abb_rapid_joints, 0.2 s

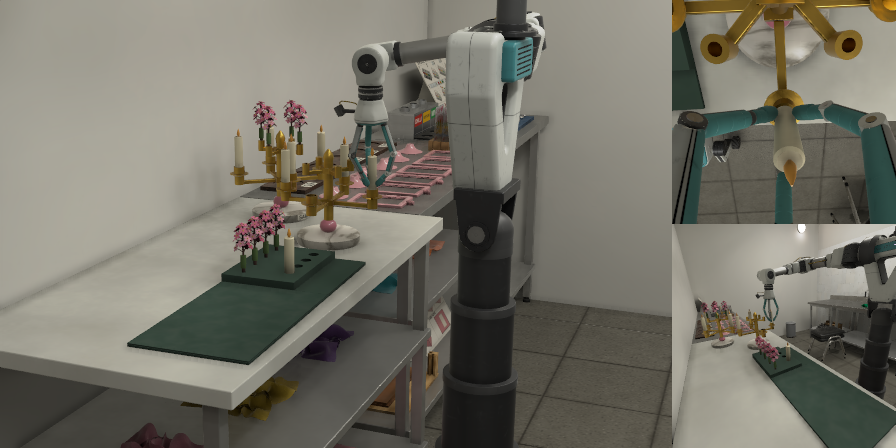R joints 101 85 -112 94 -92 81 -50, 422 -512 166, -1 -4 -100, -50 -86 4, 17, tips 0 -13 199, 13 8 199, -14 8 199. Torso joints 486. Base. Camera -466 1800 728, 38 -89 -26, -92 -39 0
MoveAbsJ [101.4,85.2,-111.5,94.5,-92.3,80.6,-50.4], vmax, fine, tool0;
g_MoveTo 17.1;
Set_thumb [0.0,-13.4,199.2];
Set_index [13.2,8.3,198.7];
Set_middle [-13.9,7.7,199.4];
Set_torso [485.7];
Set_base [0.0,0.0,0.0];

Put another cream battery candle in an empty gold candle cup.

MoveAbsJ [101.3,85.1,-111.6,94.4,-92.3,80.4,-50.4], vmax, fine, tool0;
g_MoveTo 18.2;
Set_thumb [0.0,-14.2,199.2];
Set_index [14.2,8.3,198.8];
Set_middle [-14.9,7.7,199.4];
Set_base [0.0,0.2,0.0];
